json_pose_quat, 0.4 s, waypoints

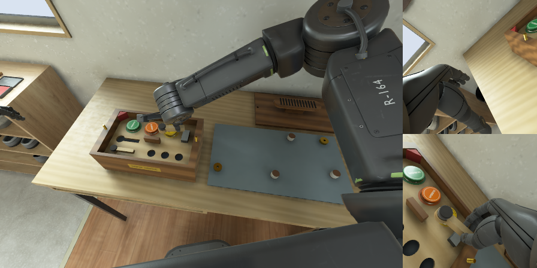R 482 11 1046, -8 0 -100, 99 -9 -8, 8, tips 12 30 104, 19 51 105, 5 51 106, -9 36 47, -18 35 43. L 500 480 1090, 0 0 -100, -97 26 0, 81, tips 13 10 103, 18 -89 104, 3 -90 105, -11 -90 102, -24 -88 86. Base. Head -9 54. Camera 126 -8 1493, 57 -9 -81, -15 -99 0
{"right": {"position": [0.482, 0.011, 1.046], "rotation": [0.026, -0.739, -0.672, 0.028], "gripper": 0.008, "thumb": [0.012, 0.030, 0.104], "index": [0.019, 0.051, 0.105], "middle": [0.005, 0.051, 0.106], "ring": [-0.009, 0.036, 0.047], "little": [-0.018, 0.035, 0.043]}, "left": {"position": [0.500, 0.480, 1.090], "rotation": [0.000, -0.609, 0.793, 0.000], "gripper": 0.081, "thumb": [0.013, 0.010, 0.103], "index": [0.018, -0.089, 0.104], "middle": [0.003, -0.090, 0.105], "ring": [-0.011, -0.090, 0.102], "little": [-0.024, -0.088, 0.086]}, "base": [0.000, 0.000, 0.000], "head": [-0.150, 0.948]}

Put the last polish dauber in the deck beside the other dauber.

{"right": {"position": [0.505, 0.150, 1.020], "rotation": [0.028, -0.780, -0.625, 0.022], "gripper": 0.000, "thumb": [0.013, 0.042, 0.100], "index": [0.019, 0.046, 0.103], "middle": [0.005, 0.044, 0.103], "ring": [-0.009, 0.035, 0.047]}, "left": {"rotation": [0.000, -0.609, 0.793, -0.001]}, "head": [-0.147, 0.947]}
